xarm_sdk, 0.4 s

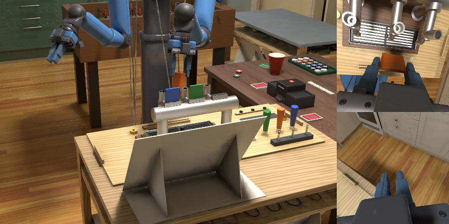R 392 -478 302, 63 -44 -64, -58 -81 0, 16. L 542 -8 272, 26 -12 -96, 18 -97 17, 49. Base. Camera 2126 -322 838, -90 15 -41, 17 99 1
right.set_servo_cartesian([391.6, -478.4, 302.0, -179.9, -50.1, -35.5])
right.set_gripper_position(141)
left.set_servo_cartesian([542.4, -8.0, 271.6, 170.0, -13.3, 12.6])
left.set_gripper_position(441)
base.move(0.0, 0.0, 0.0)

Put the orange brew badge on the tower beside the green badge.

right.set_servo_cartesian([392.0, -478.4, 301.8, -180.0, -50.1, -35.5])
left.set_servo_cartesian([612.6, 41.1, 317.4, 172.0, -13.0, 12.2])
left.set_gripper_position(354)
base.move(-0.1, 0.2, 0.0)
